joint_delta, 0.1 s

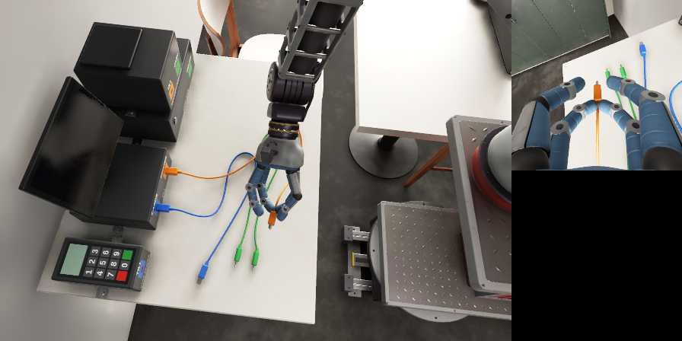R joints 13 52 118 71 56 -60, 673 95 103, 0 80 -60, 94 -20 -26, 27, tips 18 -23 147, 18 21 147, -18 9 147, -18 -7 146. Torso joints 511. Camera 712 311 759, 1 -41 -91, -99 -11 4

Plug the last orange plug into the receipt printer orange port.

R529506476494522596501t500500500i500501500m500449453r500549454
